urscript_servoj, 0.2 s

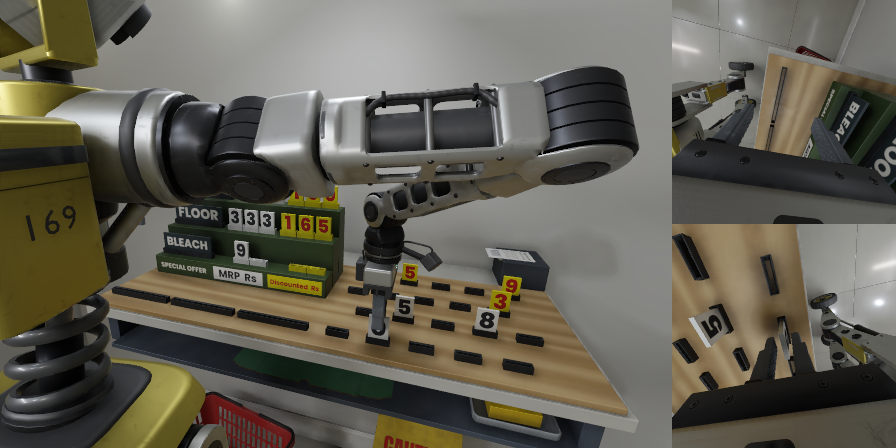R joints 48 101 -78 135 74 -64 138, 238 -375 65, 0 0 -100, -99 17 0, 22. L joints 116 55 -115 126 -80 79 -33, 348 204 184, 0 0 -100, 98 -18 0, 80. Torso joints 481. Base. Camera -298 -344 399, 96 10 -28, 11 -99 2
servoj([0.8359, 1.7685, -1.3532, 2.3555, 1.2898, -1.1227, 2.4087]) # right
rq_move(205) # right
servoj([2.0200, 0.9646, -2.0143, 2.2062, -1.4037, 1.3708, -0.5807]) # left
rq_move(69) # left
set_torso([0.481])
set_base([0.000, 0.000, 0.0000])

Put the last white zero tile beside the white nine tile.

servoj([0.8375, 1.7703, -1.3511, 2.3569, 1.2929, -1.1250, 2.4074]) # right
rq_move(255) # right
set_base([0.000, 0.000, 0.0001])
